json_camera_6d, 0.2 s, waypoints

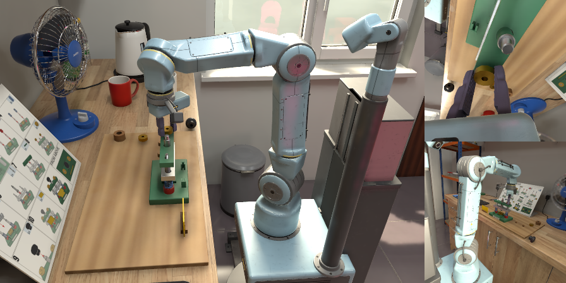R -128 -28 980, -2 84 55, -73 36 -58, 28. Base. Camera 664, 1 -84 -54
{"arm": {"position": [-0.128, -0.028, 0.980], "rotation": [0.678, 0.415, -0.607, -0.735, 0.359, -0.575], "gripper": 0.028}, "base": [0.000, 0.000, 0.000]}

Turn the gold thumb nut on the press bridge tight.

{"arm": {"position": [-0.132, -0.032, 0.986], "rotation": [0.304, 0.529, -0.793, -0.953, 0.153, -0.263], "gripper": 0.022}, "base": [0.000, 0.000, 0.000]}
